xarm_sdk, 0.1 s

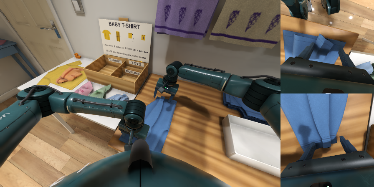R 549 -131 816, 5 12 -99, 39 91 13, 80. L 313 32 810, 4 8 -100, 38 92 9, 80. Base. Head 0 45. Camera 111 0 1293, 71 0 -71, 0 -100 0
right.set_servo_cartesian([549.3, -130.8, 815.6, 172.4, -0.4, 157.2])
right.set_gripper_position(619)
left.set_servo_cartesian([313.2, 32.4, 810.1, 175.0, 0.2, 157.6])
left.set_gripper_position(618)
base.move(0.0, 0.0, 0.0)
head.move(0.1, 45.0)

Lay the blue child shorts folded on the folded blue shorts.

right.set_servo_cartesian([555.3, -115.8, 815.7, 172.4, -0.3, 157.1])
left.set_servo_cartesian([322.1, 54.4, 810.1, 175.1, 0.1, 157.5])
base.move(0.0, 0.1, 0.0)
